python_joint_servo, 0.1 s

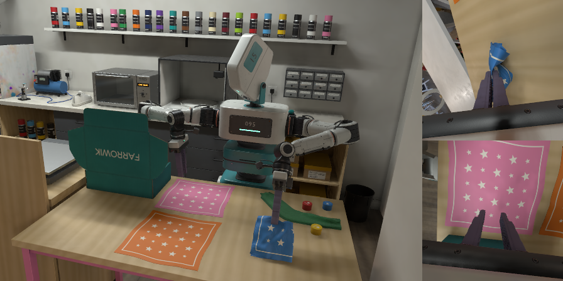R joints 106 71 -94 125 -75 90 -36, 354 -264 112, 0 13 -99, 100 1 0, 34. L joints 106 37 -109 95 -110 63 -25, 633 183 111, 57 0 -82, -82 1 -57, 4. Torso joints 318. Base. Camera 1704 224 747, -92 -24 -32, -27 96 4
right.servo_j([1.846, 1.238, -1.643, 2.184, -1.314, 1.571, -0.620])
right.gripper.move(0.034)
left.servo_j([1.855, 0.649, -1.897, 1.665, -1.915, 1.097, -0.434])
left.gripper.move(0.004)
torso.move(0.318)
base.move(0.000, 0.000, 0.000)

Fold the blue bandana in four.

left.servo_j([1.845, 0.699, -1.920, 1.800, -2.041, 1.093, -0.307])
left.gripper.move(0.006)
